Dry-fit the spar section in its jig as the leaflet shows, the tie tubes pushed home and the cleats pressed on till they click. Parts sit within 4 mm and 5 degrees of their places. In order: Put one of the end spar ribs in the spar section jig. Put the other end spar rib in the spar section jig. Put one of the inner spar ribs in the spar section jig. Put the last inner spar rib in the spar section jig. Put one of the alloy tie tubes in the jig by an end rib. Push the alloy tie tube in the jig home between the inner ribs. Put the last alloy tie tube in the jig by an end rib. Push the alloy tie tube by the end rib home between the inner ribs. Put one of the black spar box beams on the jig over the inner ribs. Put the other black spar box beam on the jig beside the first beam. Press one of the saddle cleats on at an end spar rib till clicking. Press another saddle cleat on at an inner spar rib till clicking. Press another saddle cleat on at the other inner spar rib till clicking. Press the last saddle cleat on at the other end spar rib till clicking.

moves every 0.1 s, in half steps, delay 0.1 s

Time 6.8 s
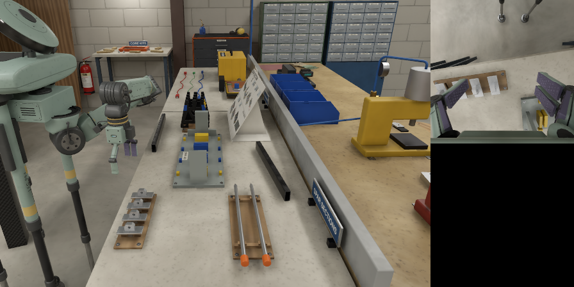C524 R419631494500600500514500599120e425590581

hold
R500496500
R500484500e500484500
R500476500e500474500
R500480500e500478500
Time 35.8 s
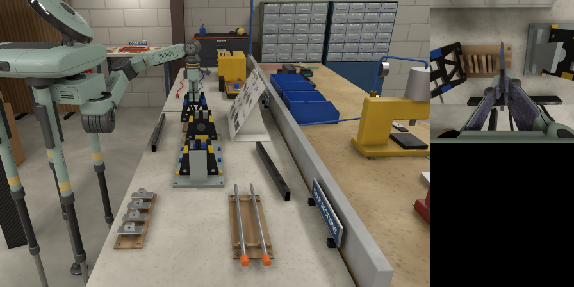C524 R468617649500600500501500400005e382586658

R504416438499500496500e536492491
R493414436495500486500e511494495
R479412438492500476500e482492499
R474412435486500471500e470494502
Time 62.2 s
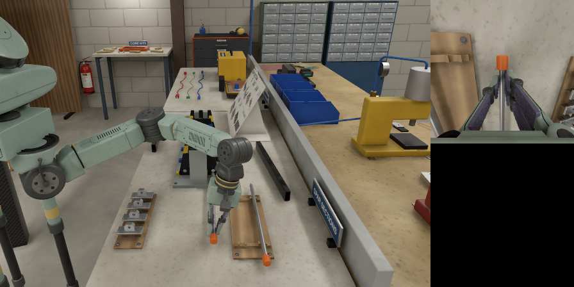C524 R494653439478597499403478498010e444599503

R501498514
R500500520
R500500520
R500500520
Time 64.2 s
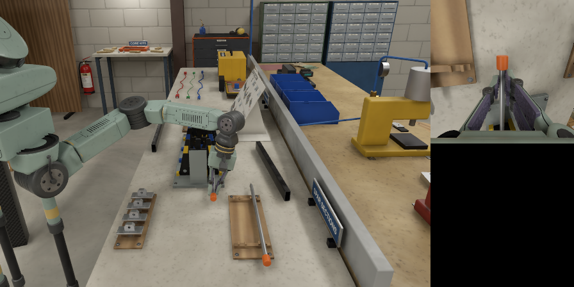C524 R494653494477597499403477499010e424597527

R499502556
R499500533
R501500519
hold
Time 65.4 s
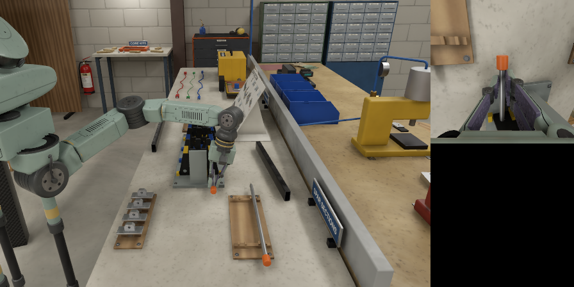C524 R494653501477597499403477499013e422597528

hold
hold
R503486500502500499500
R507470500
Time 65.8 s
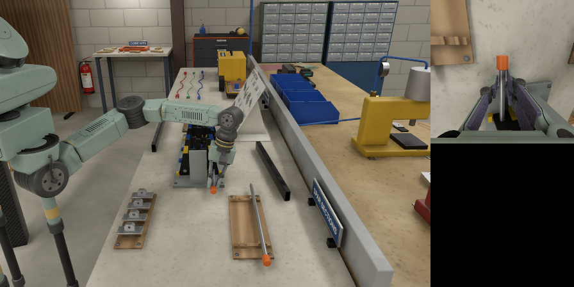C524 R494653501477597499403477499017e422597528

R509468488
R509478471
R509490444
R509500421500500500483
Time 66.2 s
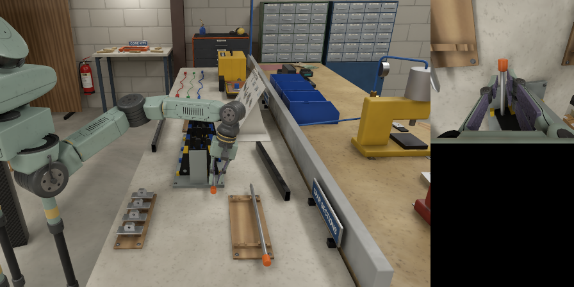C524 R496647496477597500403477498017e423594526

R506508421
R504514438
R498526464
R495536489
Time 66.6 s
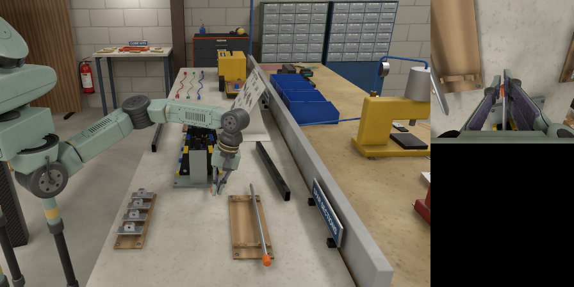C524 R497649482477597500403477499001e429594521

R493528520
R495512544
R499502560
R500500574
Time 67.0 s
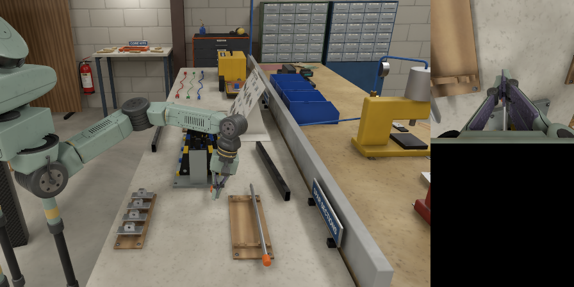C524 R496654486477597500403477499000e428597523

R498500581
R498500581
R498500581
R498500581
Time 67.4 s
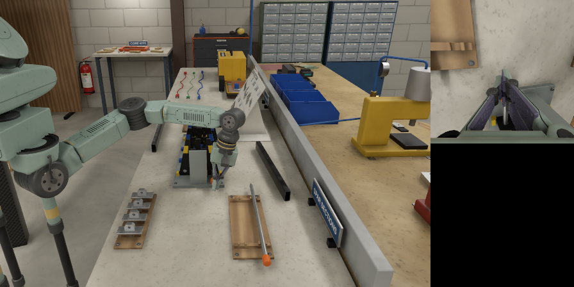C524 R496654500478597499403478499000e423598527

R498500571
R498500558
R498502544
R499502533
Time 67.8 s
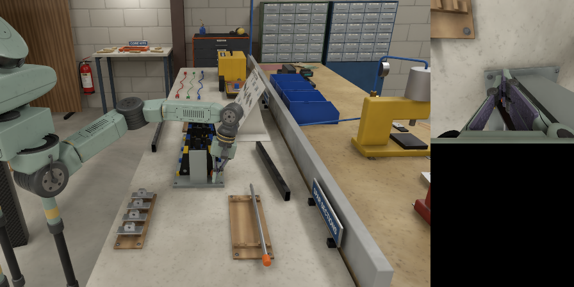C524 R495653513478597499403478499000e421599530

R498500521
hold
hold
R498500491
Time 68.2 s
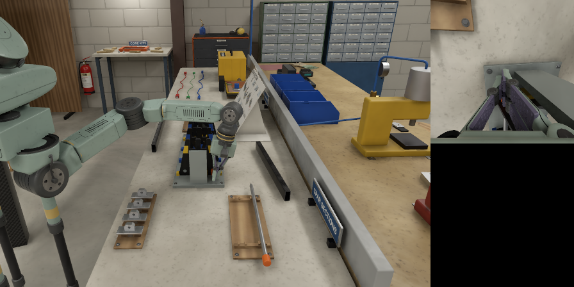C524 R495653515478597499403478499000e420599530

R500498466
R502484432
R504468410
R510462398
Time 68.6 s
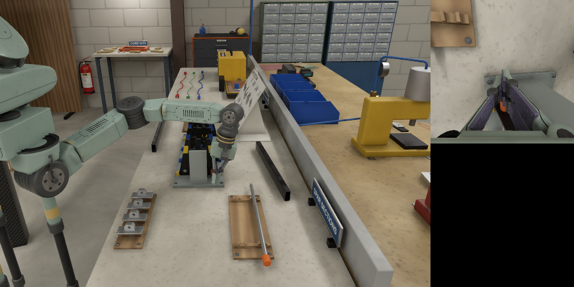C524 R495651505477597500403477498000e421598529

R517468398500500497528
R529480397500500493500
R540488399498500491500
R546492397498500491500
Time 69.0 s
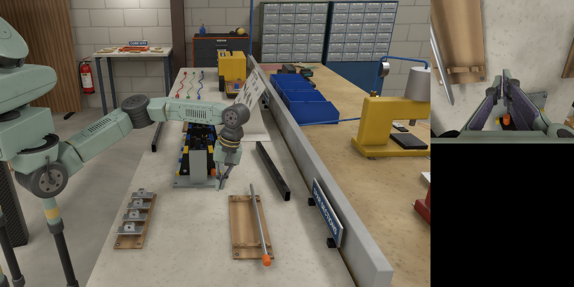C524 R500646483481598500402481499005e428594521

R545496400498500491500
R544496401500500490500
R544496401500500490500
R547494398500500490500
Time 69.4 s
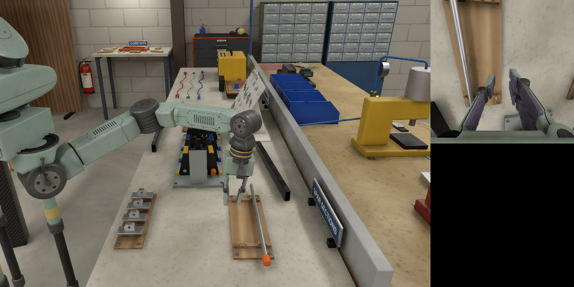C524 R510644462487599500401487499028e439594509

R545494400500500490500
R544494398500502490500
R545496400500502490500
R547496401500500490500
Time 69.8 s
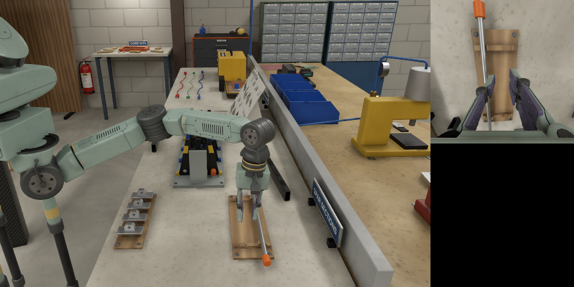C524 R519643440493600501400493499028e448594492

R543496406500500490500
R531496430498500491500
R521498457
R512498479499500496500
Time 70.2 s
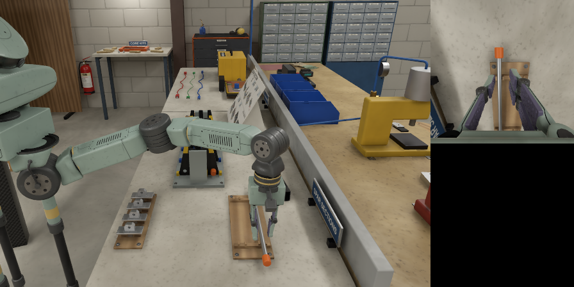C524 R527642423498600500400498499028e454595474

R506500491
hold
R500498500500500500500
R500500500
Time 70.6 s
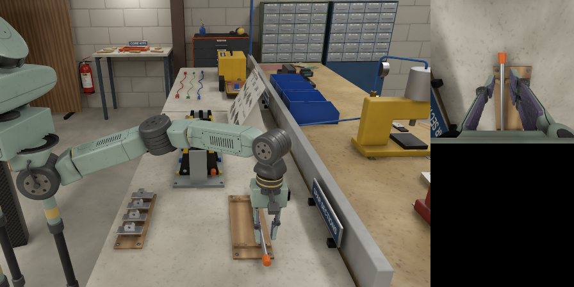C524 R528642421500600500400500499028e455595471

hold
hold
hold
R500514500
R500530500
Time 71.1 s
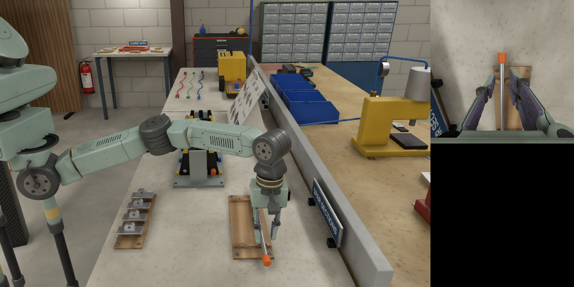C524 R528642421500600500400500499028e455595471

R500542500
R499546498
R500544500
R500534500
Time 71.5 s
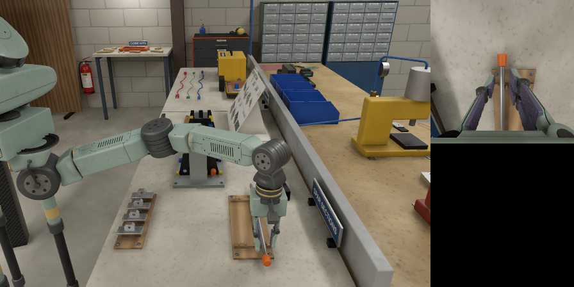C524 R528650421500600500400500499028e455599473

R500518500499498498500
R500506500
R500498500500500500500
R500498500500500500472
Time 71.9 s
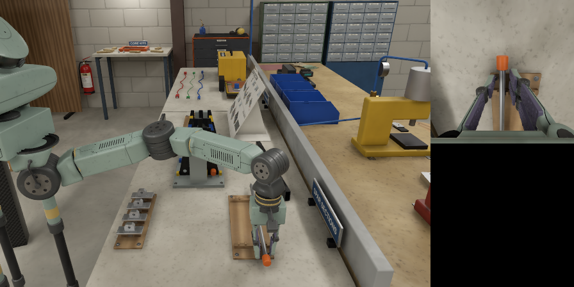C524 R528655421500600500400500498028e456601475

R500500500500500500500
hold
hold
hold
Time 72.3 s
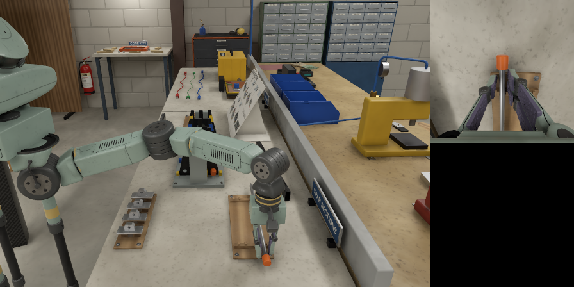C524 R528655421500600500400500498017e456601474

hold
hold
hold
hold
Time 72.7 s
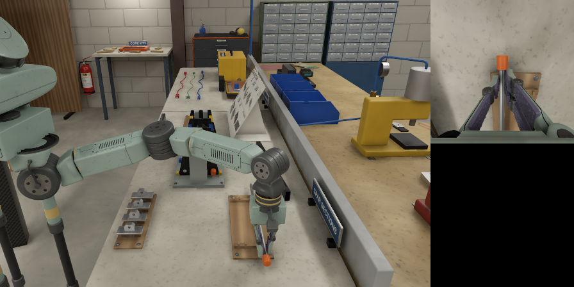C524 R528655421500600500400500498011e456601474

hold
R497486500
R490472500
R468472501501500494500e485468533
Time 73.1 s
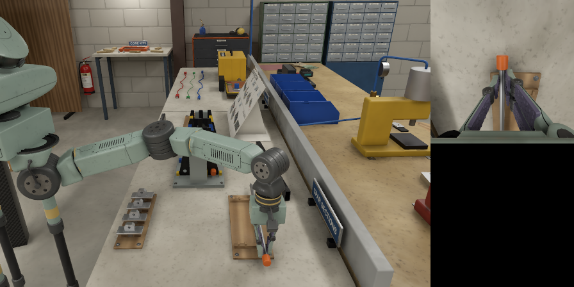C524 R528654421500600500400500499010e455600474

R446484500500500490500
R420494499501500487500
R403498499499500486500
R393504499499500486500e460482581
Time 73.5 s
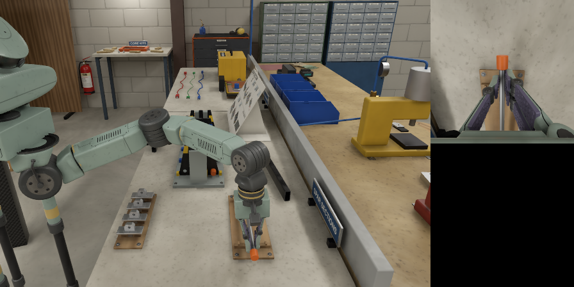C524 R517650420507600500400507498010e451593486

R393504499501500484500e468502571
R397506499502500486500e471502556
R396508500502500486500e475512551
R393506499501500484500e476510545
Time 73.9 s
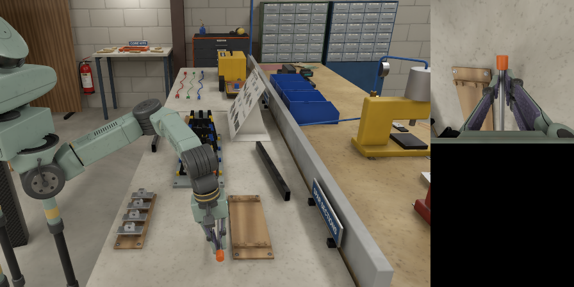C524 R492651420521598501402521498010e442592504

R396506500499500486500
R410506502501500487500
R423506510502500489500e485504526
R450502529500500493500e484532539
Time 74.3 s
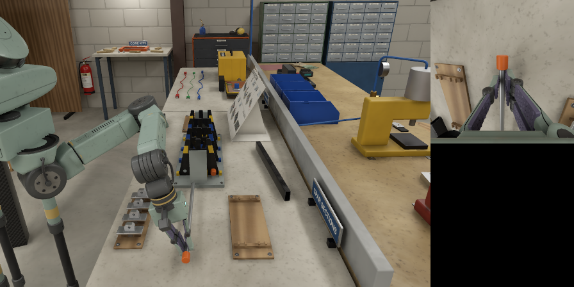C524 R472652421532595500405532498010e437591510

R474502549e472534550
R492500560e460520554
R498500561e455512550
R499500550e462512540
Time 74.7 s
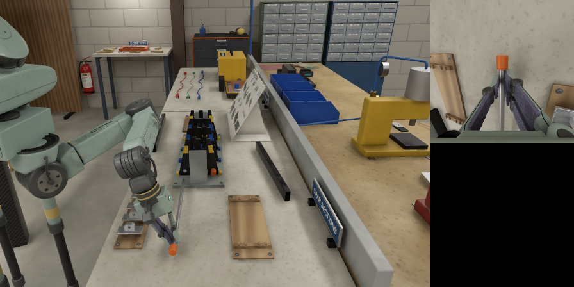C524 R466653430534594500406534498010e431596519

R498500538
R499500523
R501500512502500499500
hold
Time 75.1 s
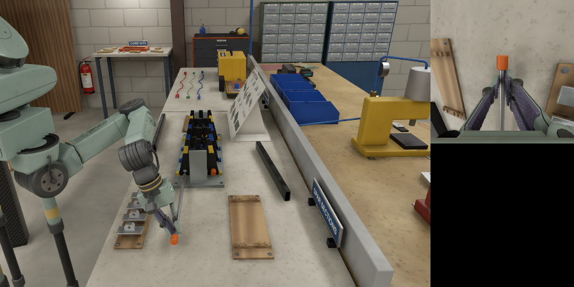C524 R466653439534594500406534498010e424598527

hold
hold
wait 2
R499498508503500500500
R499498516
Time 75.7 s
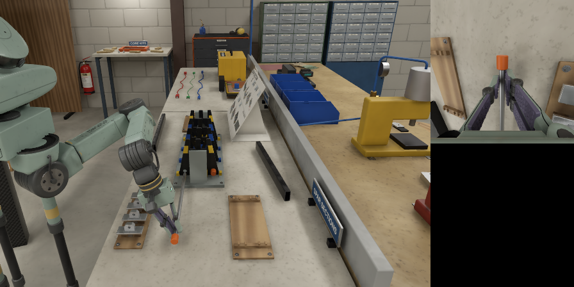C524 R466653439534594500406534498010e424598527

R499500518
R499500518
R499500518
R498500521
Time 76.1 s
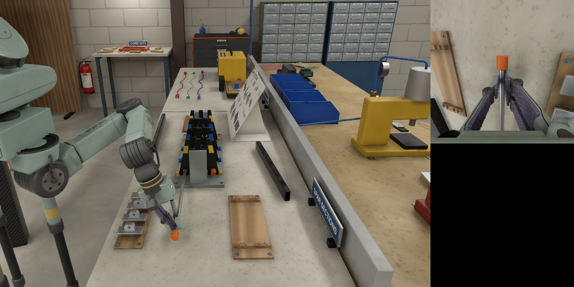C524 R466653443534594501406534499010e421599529

R500500530
R499500543
R501500562
R500500574
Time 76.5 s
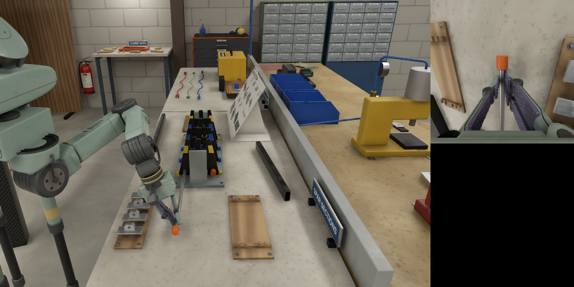C524 R466653449534594500406534499010e416600533

R499500580
R500500582
R500500584
R500500582
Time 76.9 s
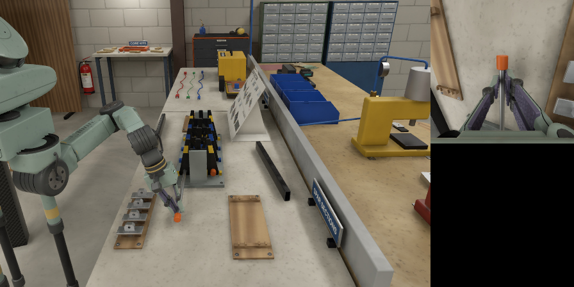C524 R466652466534594500406534499010e398606543

R499502583
R500502582
R500500584
R499500583
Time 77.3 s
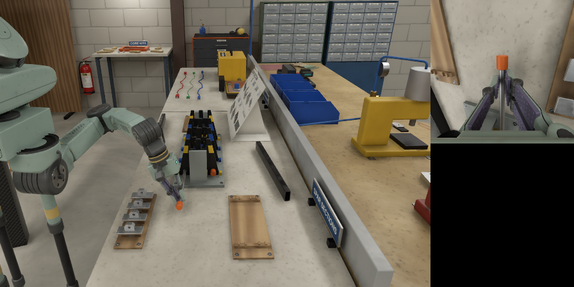C524 R465653480534594500406534499010e387609547

R499500583
R500500582
R499500570
R500500554
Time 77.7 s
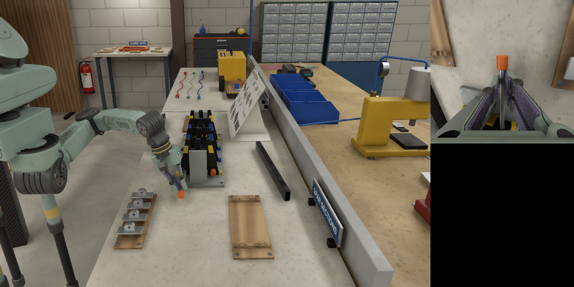C524 R465652495534594500406534499010e375614549

R500500534e484510502
hold
hold
hold
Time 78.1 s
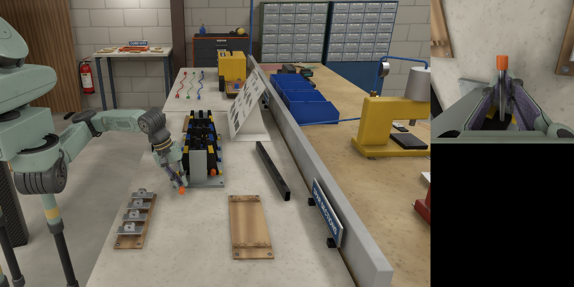C524 R465653500534594500406534499010e371616549

hold
R500500500500500500500
hold
hold
hold
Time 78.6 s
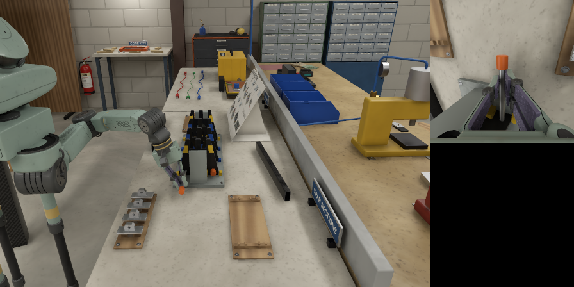C524 R465653500534594500406534499010e371616549

R500500500500500500510
R500500500500500500506
hold
R500500500
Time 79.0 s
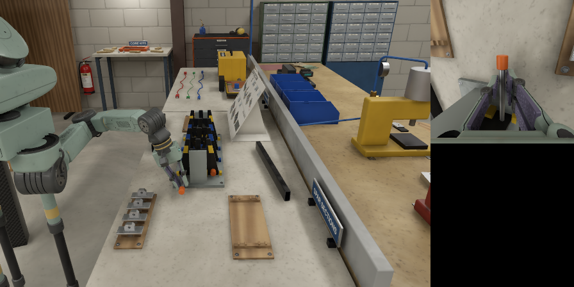C524 R465653500534594500406534499017e371616549

R498494501
R494480502501500502500
R489470495
R490472480
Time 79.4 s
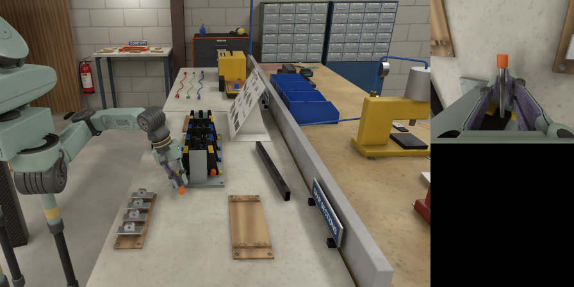C524 R464650500534594500406534499017e371615549

R496482458
R504492430
R507502418500500500483
R508508430
